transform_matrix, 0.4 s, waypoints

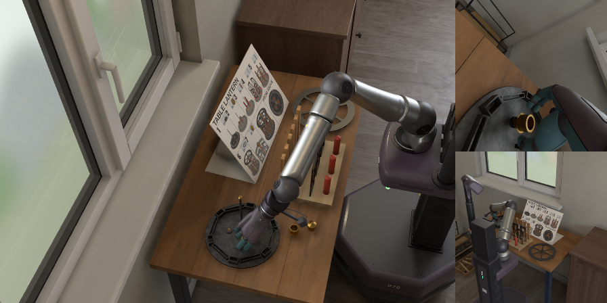R 524 508 51, 41 -14 -90, 32 95 0, 50, tips 15 14 124, 24 79 125, 6 80 125, -10 40 66, -22 39 60. Base. Camera 236 1417 1631, 22 -61 -77, -96 -27 -5
matrix: -0.857 0.319 0.405 0.524 0.288 0.948 -0.137 0.508 -0.428 -0.001 -0.904 0.051; gripper: 0.050; thumb: 0.015 0.014 0.124; index: 0.024 0.079 0.125; middle: 0.006 0.080 0.125; ring: -0.010 0.040 0.066; little: -0.022 0.039 0.060
base: 0.000 0.000 0.000

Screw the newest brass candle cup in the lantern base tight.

matrix: -0.864 0.303 0.401 0.520 0.274 0.953 -0.129 0.533 -0.422 -0.002 -0.907 0.053; gripper: 0.043; ring: -0.010 0.040 0.065; little: -0.021 0.039 0.060
